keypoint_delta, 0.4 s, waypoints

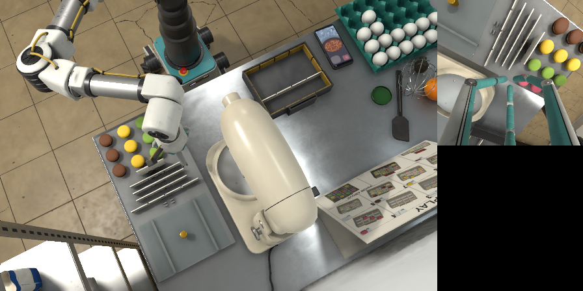R -154 1088 300, -1 100 2, -45 -2 89, 16, tips 0 -14 200, 12 7 199, -13 7 200. Base. Camera 1189, -3 96 28, 100 3 0

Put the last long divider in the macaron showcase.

R451513398500499500504501492t500500500i500500500m500501500 B500500500
